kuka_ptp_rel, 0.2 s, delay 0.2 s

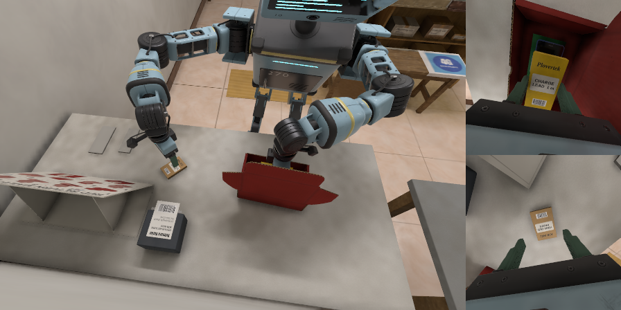R joints 134 54 -102 81 -83 88 -115, 585 -393 96, 1 1 -100, -62 -78 -1, 76. L joints 138 4 -106 69 -70 82 -29, 574 -7 106, 0 0 -100, 100 -1 0, 55. Torso joints 317. Base. Camera 945 -92 770, -52 -9 -85, -20 98 1

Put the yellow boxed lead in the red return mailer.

R: PTP_REL {A1 -0.05, A2 -0.10, A3 -0.01, A4 -0.16, A5 0.01, A6 -0.01, A7 -0.06}
L: PTP_REL {A1 -2.03, A2 -0.23, A3 -0.91, A4 -0.32, A5 -1.33, A6 -1.71, A7 0.05}
L: GRIP(49.2)
